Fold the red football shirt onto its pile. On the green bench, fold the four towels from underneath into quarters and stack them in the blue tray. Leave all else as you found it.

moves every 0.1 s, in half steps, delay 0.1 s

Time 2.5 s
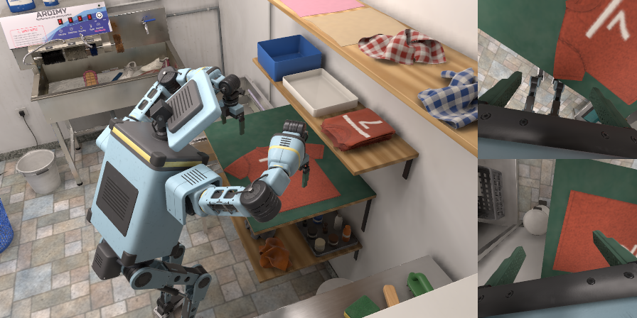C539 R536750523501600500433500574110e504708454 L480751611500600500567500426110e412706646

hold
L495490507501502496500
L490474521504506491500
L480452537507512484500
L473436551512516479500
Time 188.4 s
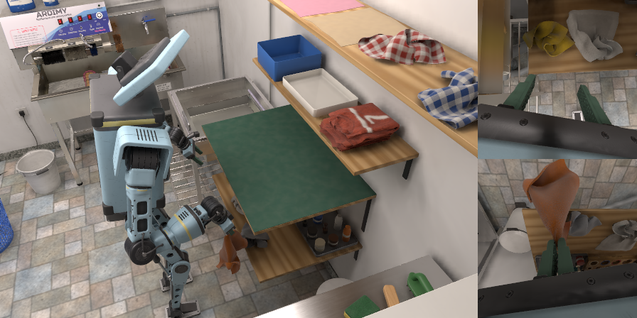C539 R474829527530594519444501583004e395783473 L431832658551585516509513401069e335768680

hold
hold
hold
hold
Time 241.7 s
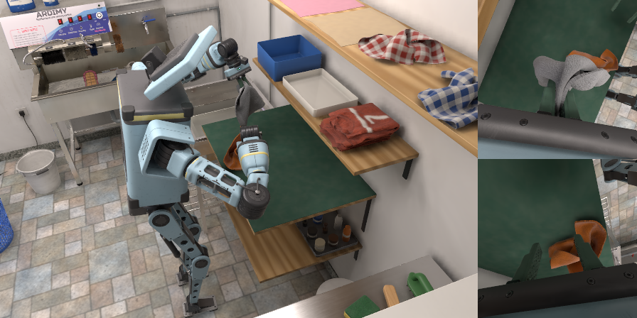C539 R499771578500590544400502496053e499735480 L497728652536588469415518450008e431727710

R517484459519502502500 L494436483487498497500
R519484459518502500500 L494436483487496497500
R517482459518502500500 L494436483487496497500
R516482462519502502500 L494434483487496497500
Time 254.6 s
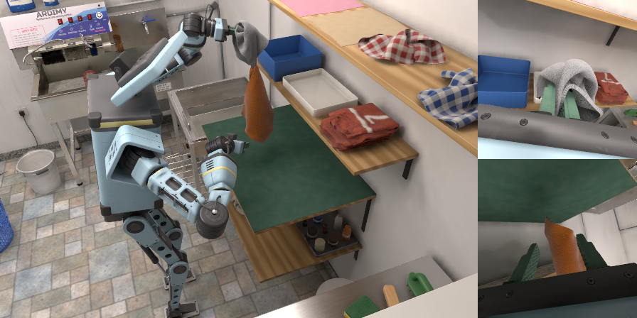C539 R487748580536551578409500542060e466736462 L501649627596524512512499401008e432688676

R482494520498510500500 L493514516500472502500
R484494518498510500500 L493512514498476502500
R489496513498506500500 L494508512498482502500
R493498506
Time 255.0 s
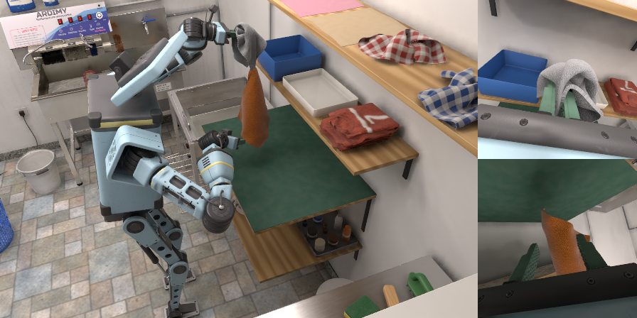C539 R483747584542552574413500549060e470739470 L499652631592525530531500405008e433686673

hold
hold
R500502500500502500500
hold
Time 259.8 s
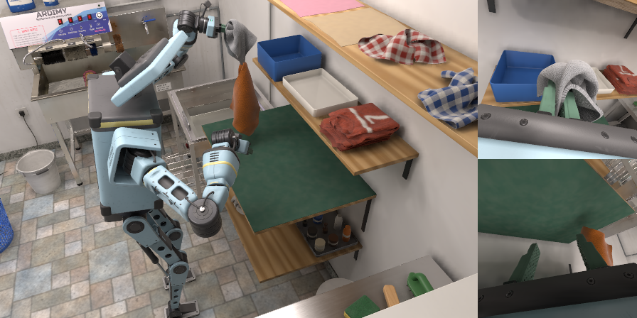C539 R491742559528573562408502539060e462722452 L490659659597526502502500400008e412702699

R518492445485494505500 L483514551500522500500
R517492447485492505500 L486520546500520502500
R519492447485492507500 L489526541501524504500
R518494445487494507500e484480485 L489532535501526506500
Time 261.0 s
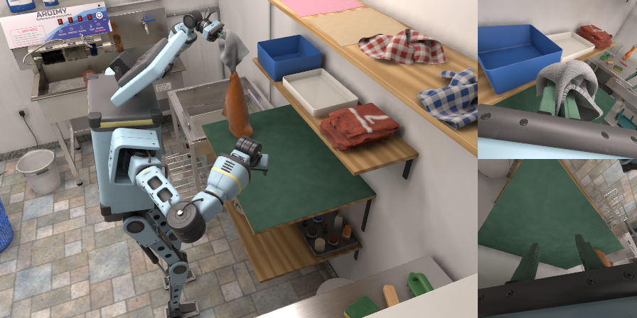C539 R503743523512588546402503520056e450714441 L484680677582536456453500412008e391719709

R521514448494488499500 L509548459506512509500
R521514448492490500500 L511548457506510509500
R521514448492490500500 L510548455506510509500
R519512449494490499497 L510548455506512507500
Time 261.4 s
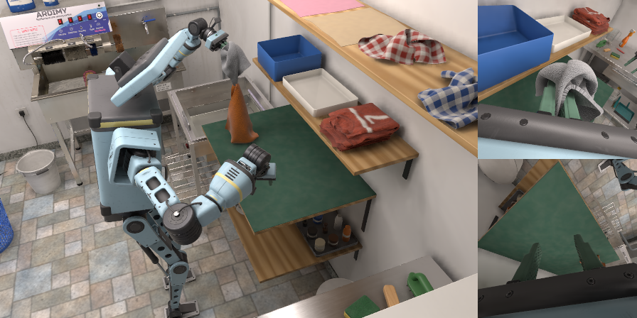C539 R508746512508590542401504512053e447713439 L487691668576543452446501416008e393723708

R521512448494490499500 L511548457506512507500
R519512449494490499500 L511548457506510509500
R516512460494490499500 L511546457506510509500
R512508471496494499500 L510548455504512507500
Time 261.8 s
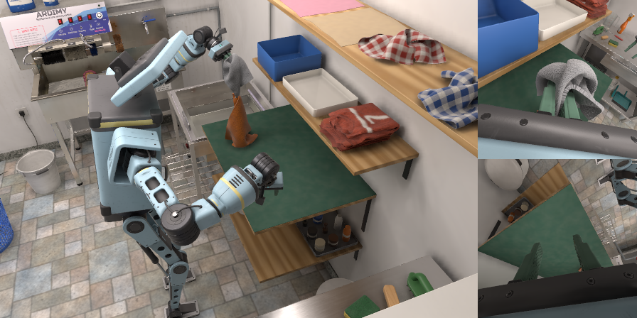C539 R512748501505592539400504504050e446713439 L489701658570550449440501420008e397726706

R507504484 L510548455504512507500
L511548457506510509500
L511546457506510507500
L510544455506510507500
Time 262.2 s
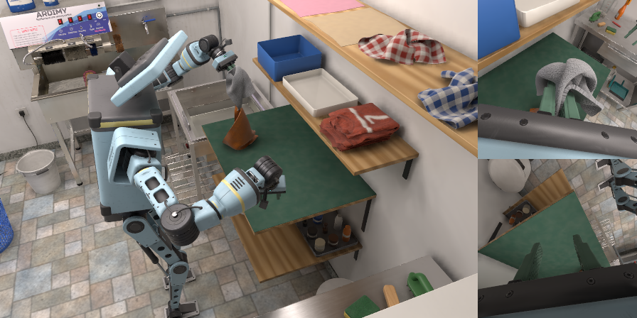C539 R513749498505592538400505502050e446713438 L491711649563556446435500424008e402729703

L512544454505508505500
R500500502500498500500 L512542454505506505500
L512542454503506505500
R500500500 L512540452503506503500
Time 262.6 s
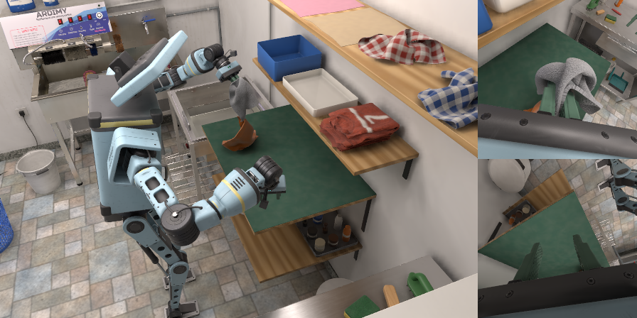C539 R513749498505592538400505501050e446713439 L494721638558560445431500428008e406732699

L514540452505506503500e521508483
L514542452505506503500
L512540452505506505500
L512542452505506505500
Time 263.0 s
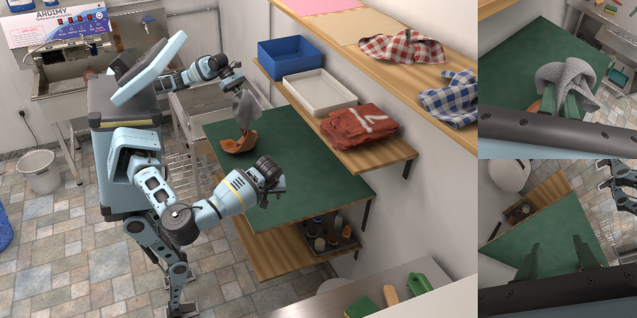C539 R513749498505592538400505501050e446713439 L497730628554564445428501430008e411735695

L514540452505506503500
L512542454503506503500
L512542454503506503500
L512542452505506505500
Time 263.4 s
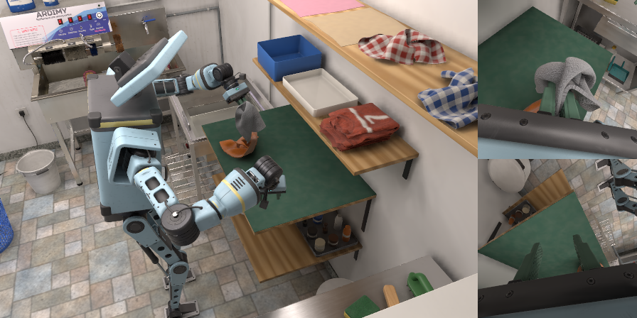C539 R513749498505592538400505501050e446713439 L500739618550567445426500433008e417738689

L514540452505506505500
L514540452505506503500
L512542452503506503500
L512540454503506503500
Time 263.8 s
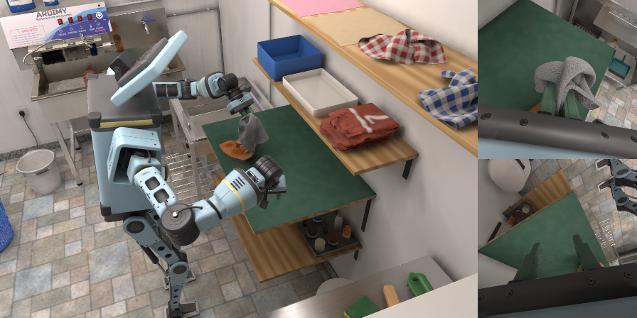C539 R513749498505592538400505501050e446713439 L503749607546571446424500435008e422741682

L512540454505506505500
L512540452505506505500
L514538452505504503500
L512538452505504503500
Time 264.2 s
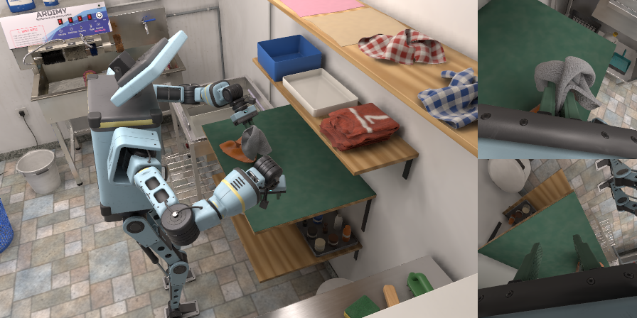C539 R513749498505592538400505501050e446713439 L505757597542574447421500438008e427743674

L511538450
L513538450503502503500
L513538450503502503500
L513536450502504502500
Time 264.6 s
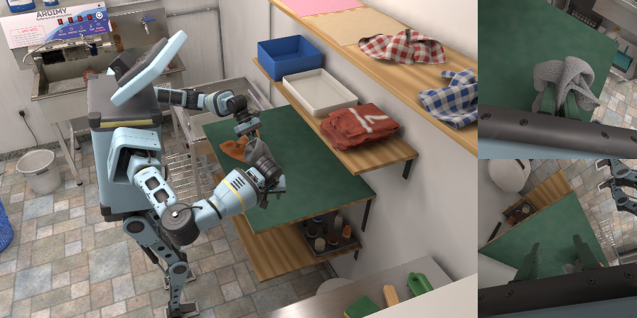C539 R513749498505592538400505501050e446713439 L508766586539576449421500439008e431745666

L511536448503504503500
L511536448505502503500
L513536450504502501500
L513536450502502502500
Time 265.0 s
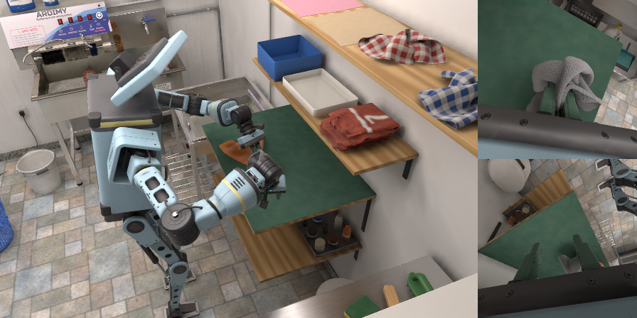C539 R513749498505592538400505501050e446713439 L511774575537579450420500440008e435747655

L513536450503502503500
L511536448505502503500
L513536450504504501500
L511536450502504502500
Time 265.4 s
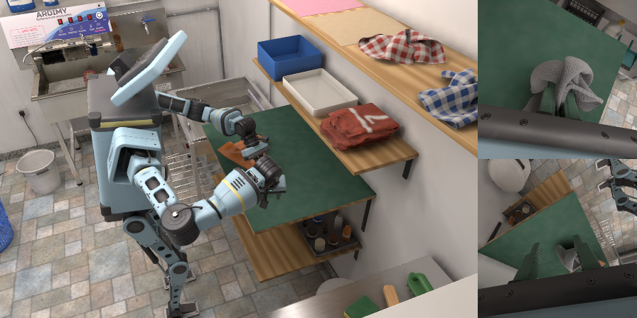C539 R513749498505592538400505501050e446713439 L514782564535581453419500441008e438747644

L510528461502502502500
L508520472502502502500
L505510485
hold
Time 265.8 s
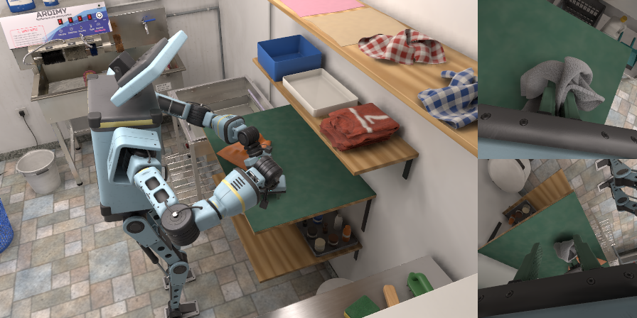C539 R513749498505592538400505501050e446713439 L516788557533582454419500442008e439747634

hold
hold
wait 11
L498500500500500500517
hold
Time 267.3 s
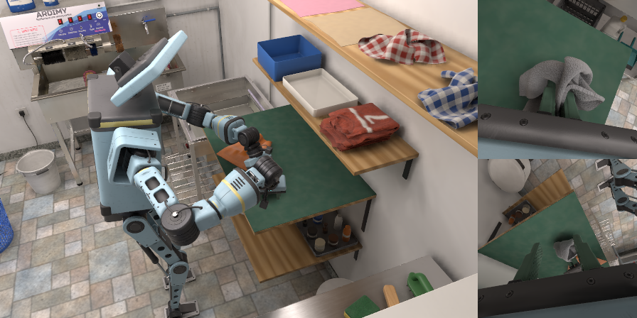C539 R513749498505592538400505501050e446713439 L516788557534582454419500442008e439747633

L500500500
hold
L500498500500500500525
L500498500
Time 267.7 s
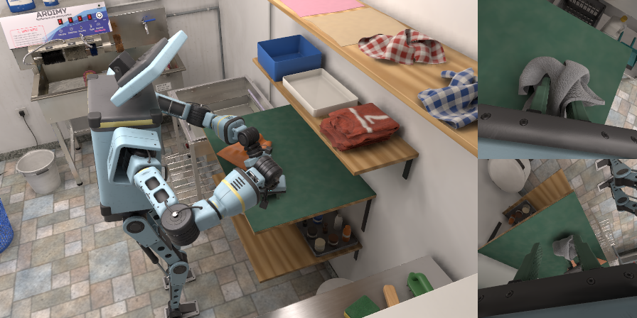C539 R513749498505592538400505501050e446713439 L516788557534582454419500442025e439747633

L498494502500500500521
L494486508
L491476514
L490470521502500502500e506486527
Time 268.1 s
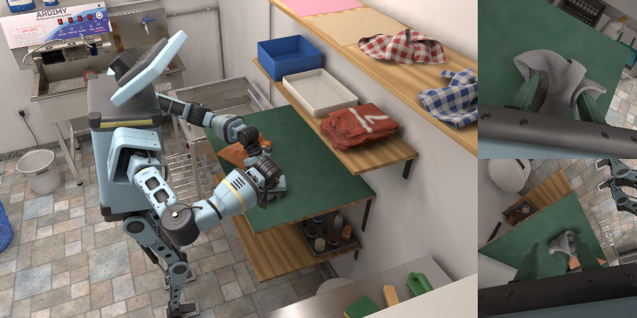C539 R513749498505592538400505501050e446713439 L515786557534582454419500441060e439747634

L486460528505500505500
L478446538508500506500
L472440549508500506500
L466450557508502506500
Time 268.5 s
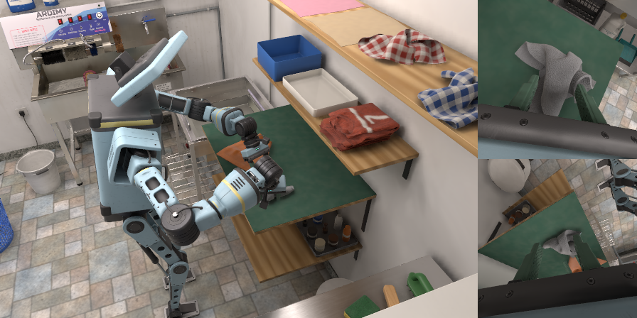C539 R513749498505592538400505501050e446713439 L512777563532584457419500441060e441743641

L463464562508504506497
L458476569508504508500
L455484574508504508500
L452490577508506506500
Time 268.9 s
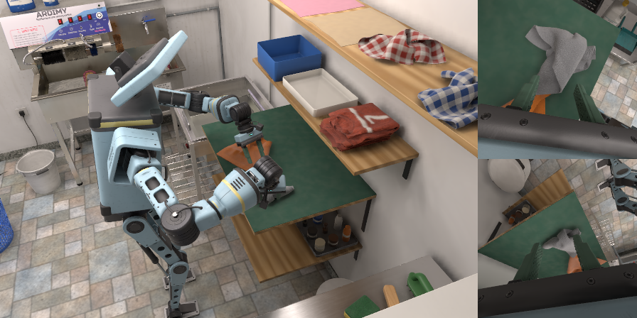C539 R513749498505592538400505501050e446713439 L504768577527588461418500443057e439740653

L450492577508506506497
L450492579508504506500e468494569
L450492579508504506500e466490567
L450494577506506507500
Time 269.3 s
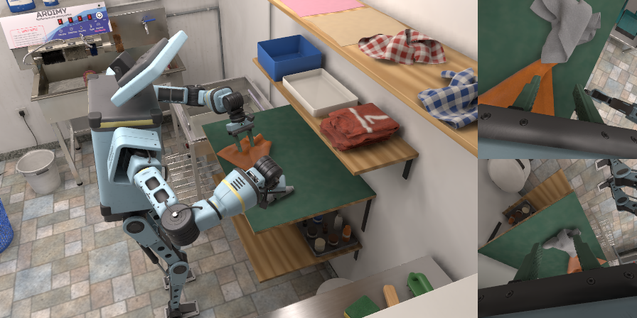C539 R513749498505592538400505501050e446713439 L493766593522591465416499446054e433740668

L450494577506506507496
L450494579508506506500
L452492578508506506500
L452492577508506506500
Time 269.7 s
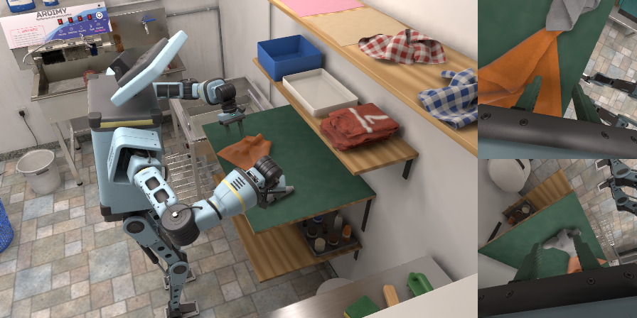C539 R513749498505592538400505501050e446713439 L482764610517594469414498449050e424738681

L452492577508504506496
L450492577508504508500
L454494570506504507500
L465494555505504505500
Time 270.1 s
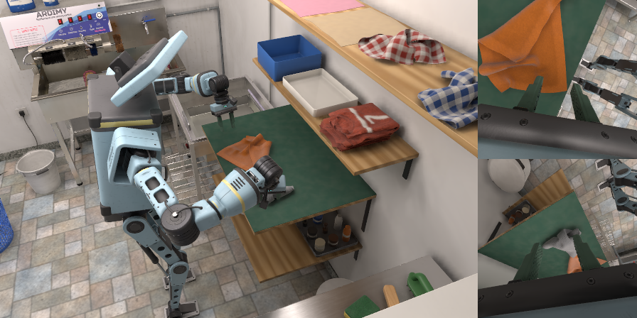C539 R513749498505592538400505501050e446713439 L472762627511596473412497452046e414736692

L477498534
L491498514
hold
hold
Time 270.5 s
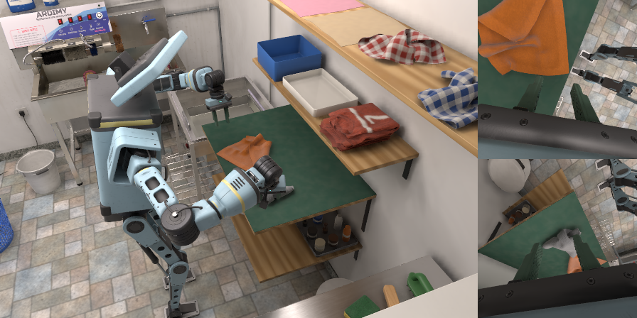C539 R513749498505592538400505501050e446713439 L466762635508597475412496454046e408734697

hold
L499514496504496501497
L496530491509492502495
L492548483513488503500
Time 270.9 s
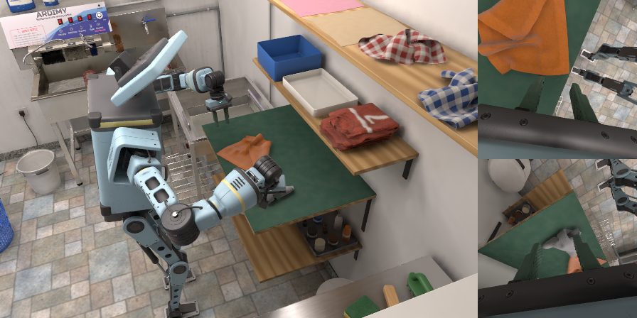C539 R513749498505592538400505501050e446713439 L466764635508597478413496452041e408735697

L491562479517482502500
L489568478519480502500
L488566476519480502495
L489566478519480504500
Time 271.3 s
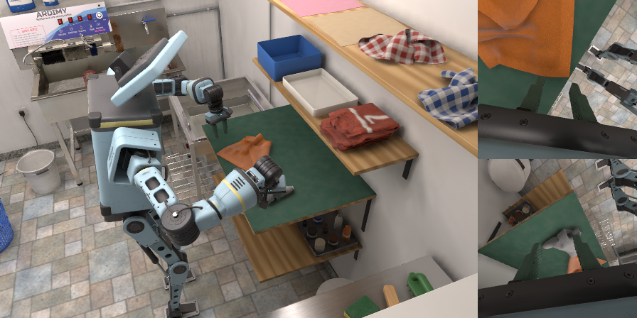C539 R513749498505592538400505501050e446713439 L464777630509599491419502441036e411740693

L489564478517482504500
L492552483515486503500
L493536487511490502500
L496518493
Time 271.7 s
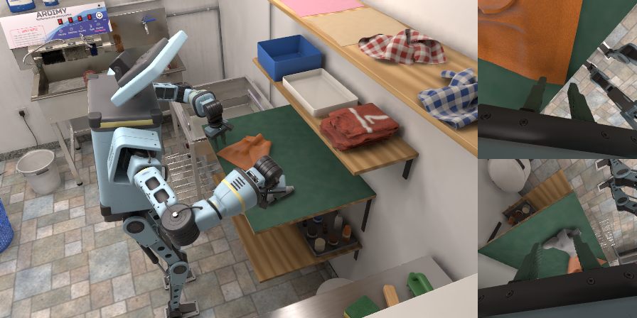C539 R513749498505592538400505501050e446713439 L462789626506600505427508432036e415746687

L498506498502498500500
hold
hold
L500506500
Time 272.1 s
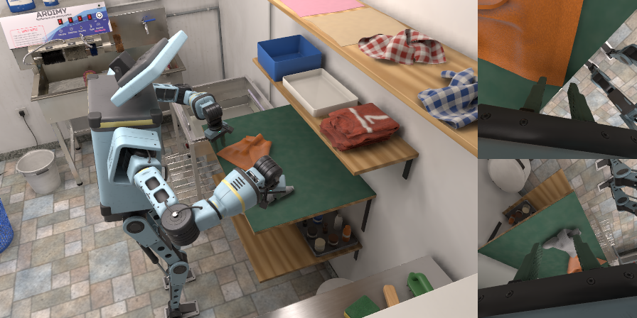C539 R513749498505592538400505501050e446713439 L461791626506600506428509431036e415747685

L500514500
L500522502e497502503
L500528502
L500530502
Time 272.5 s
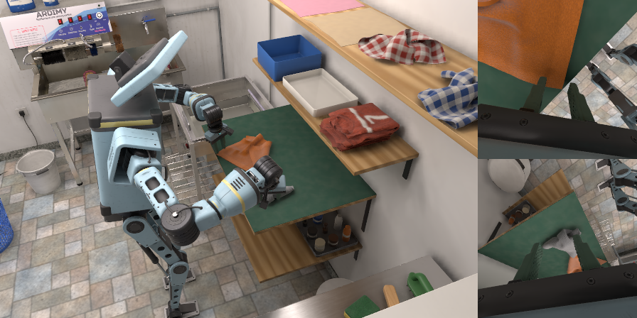C539 R513749498505592538400505501050e446713439 L462794626506600506428509431036e415748685

L500530500
L500524500
L500518500
hold
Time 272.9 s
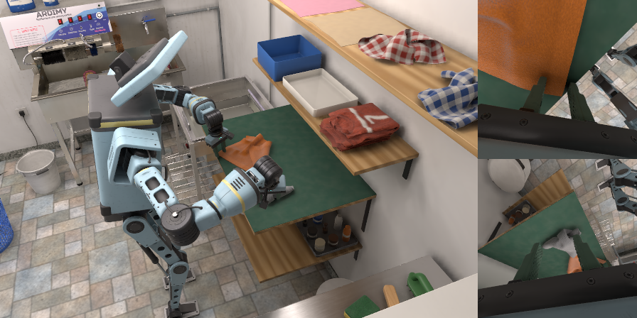C539 R513749498505592538400505501050e446713439 L461800626506600506428509431036e413750685

L500502500500500500493
L502502502
L503502503502500498489
L505502503503500495500
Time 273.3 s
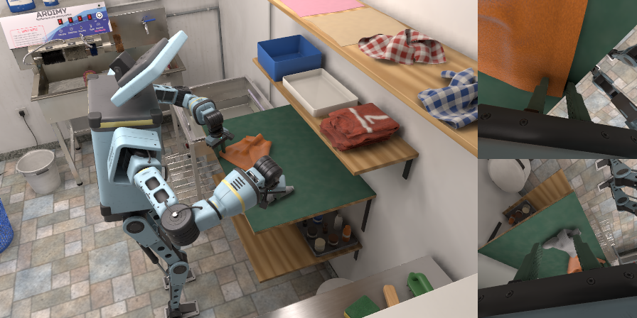C539 R513749498505592538400505501050e446713439 L462800626507600507428509431025e413750685

L505502503503500497493
L505502505503500497500
L506502507503500495494
L506502507503500495500
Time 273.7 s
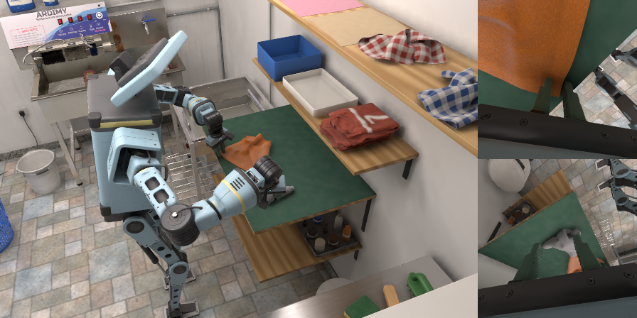C539 R513749498505592538400505501050e446713439 L462800627509599509428513431014e413750685

L508502508503500497493
L508502510503500497493
L509506512
L508506510
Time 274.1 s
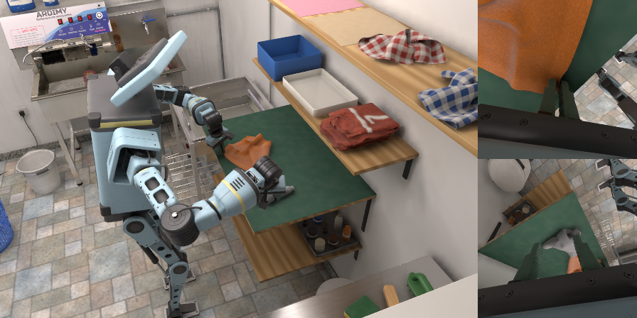C539 R513749498505592538400505501050e446713439 L463800628512599510428516432007e413749685

hold
hold
hold
L503502505500498500513
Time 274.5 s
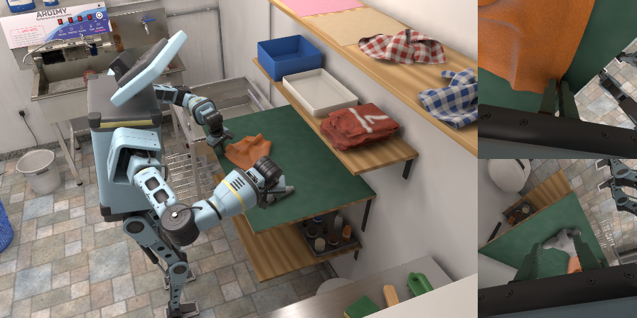C539 R513749498505592538400505501050e446713439 L464800628512599510428516432007e413749685

L503496505500498500531
L500488502
L500484500500500502520
L510488506492500510500
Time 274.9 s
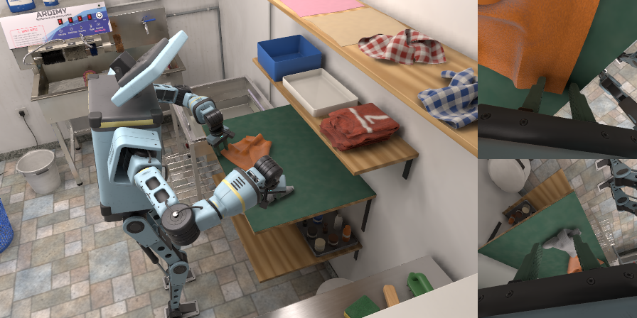C539 R513749498505592538400505501050e446713439 L464799629511599510429515431045e413749686

L517494511484500518500
L512504510487500513500
L505510503
L500516500
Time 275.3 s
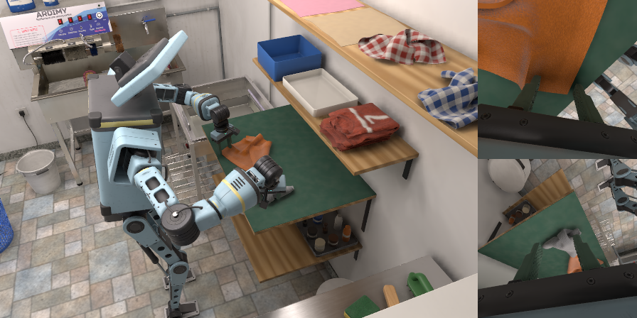C539 R513749498505592538400505501050e446713439 L467798631502600502428503431054e414748686

L500516498
hold
L500504500500500500493
L502504502
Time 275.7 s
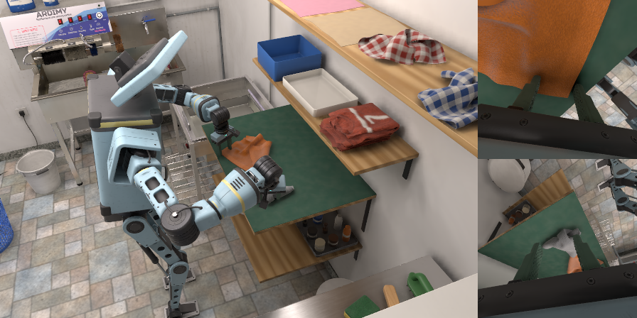C539 R513749498505592538400505501050e446713439 L467800631503600503428504430054e413749686

L503504503500500500490
L503504503
L503504503500502500492
L505502505
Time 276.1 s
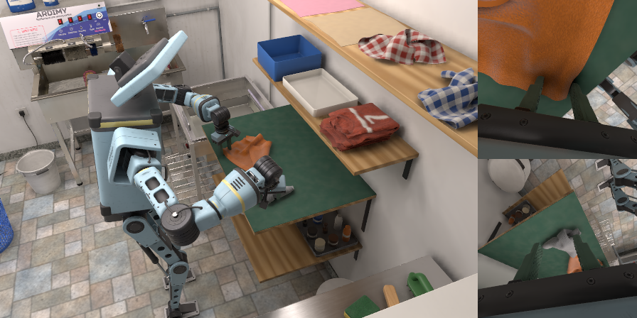C539 R513749498505592538400505501050e446713439 L468800631503600503428505430037e413749686

L503504503500500500495
L505504505
L505502505500500500494
L506502507502500500500
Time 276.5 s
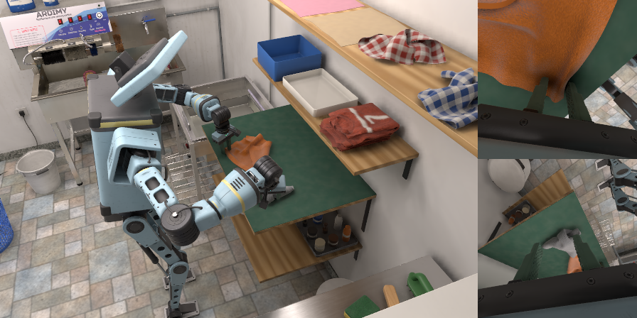C539 R513749498505592538400505501050e446713439 L468800632504600504428505431025e413748686

L505502503502500498495
L505502505502500498500
L505502505502500498494
L508502506503500497500
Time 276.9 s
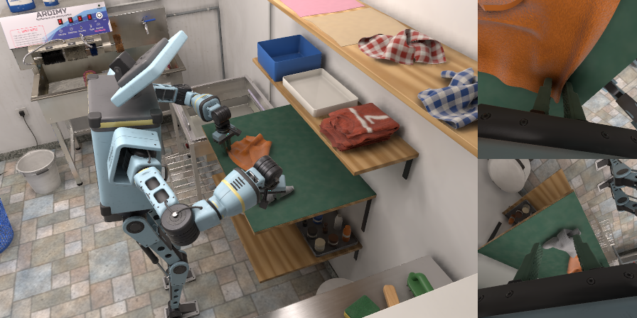C539 R513749498505592538400505501050e446713439 L469800633505600504428507431014e413748686

L506502507503500497493
L508502508502500498493
L508502508
hold
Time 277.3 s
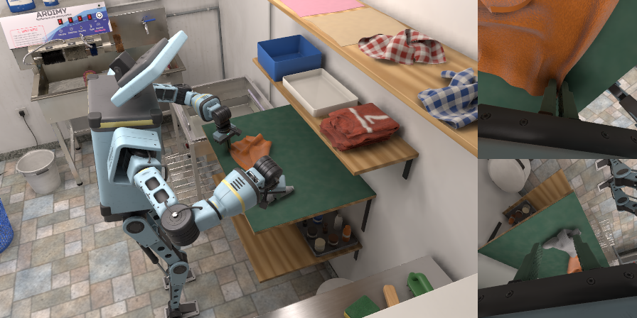C539 R513749498505592538400505501050e446713439 L471800634507600506428509431006e414748686

hold
L500504502502500500490
hold
L500502502
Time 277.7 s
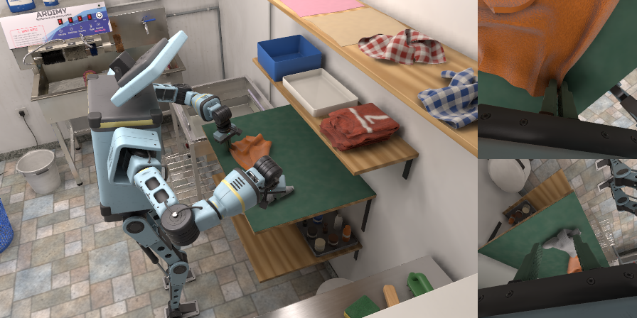C539 R513749498505592538400505501050e446713439 L471800634507600506428509431005e414748686

hold
L500500502
R499500504502502500500 L505488497496500499500
R498500509506502501500 L510474492491500498500
R497500515511502502500 L515454484489500496500
R498500517515502501500 L518440480485502495500
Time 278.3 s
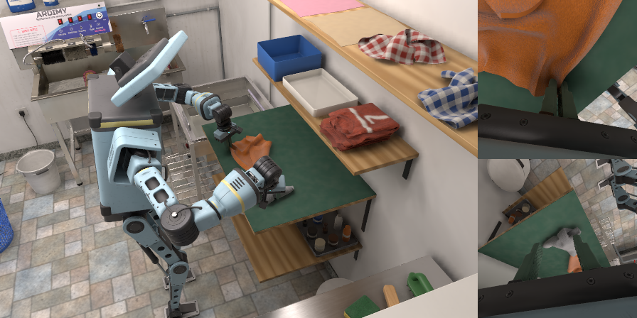C539 R513749499505592540400505502050e445713438 L472798634508600503428508431005e414747687

R496500519516502498500 L519432475482502494500
R496502519516502498503 L519432475482502494500e511476504
R496502517515502501500 L519434473484502493500
R496500517515502501500 L521434473488500492500
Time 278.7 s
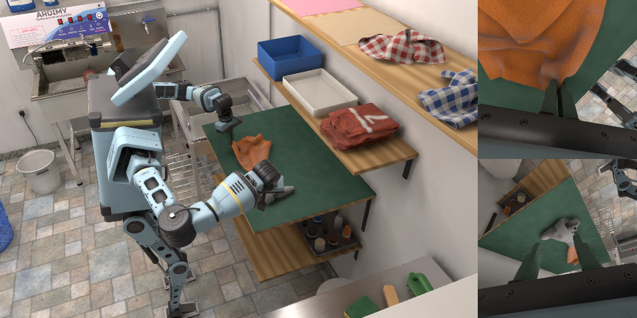C539 R512749503506587549400505504053e444713437 L476784629512599492428503431005e416743687

R496502519515502501500 L521436473488500492500
R498500519516502500500 L521434473488500490500
R496500519516502500500 L521436473490500490500
R496500517514502499503 L521436473490500490500
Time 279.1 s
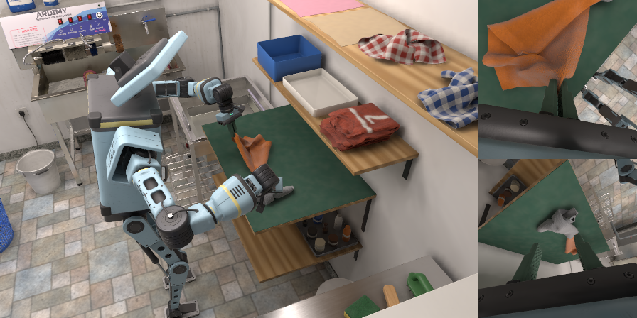C539 R512749507506581559400503506053e442713436 L481769623518597483428501431004e420739686

R496500517514502499500 L521436473488500492500
R496500519516502500500 L521434473488500492500
R496500519516502500500 L520434471490500490500
R496500517515502501500 L521434473490500490500
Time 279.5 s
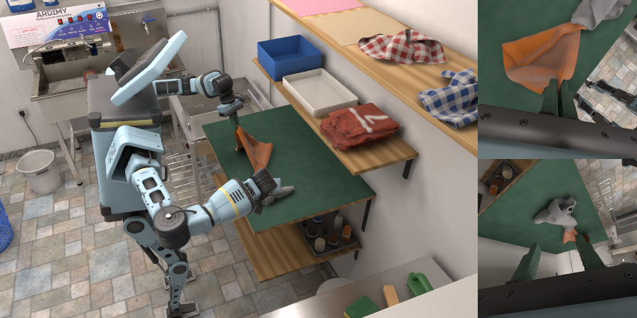C539 R511749511508573568400503508056e440712435 L485755617525594475428501431004e424734683

R496500517515502501500 L521436473490500490500
R496500519516502500500 L521434473488500490500
R496500519516502500503 L520434471488500490500
R496500517514502499500 L521434473490500490500
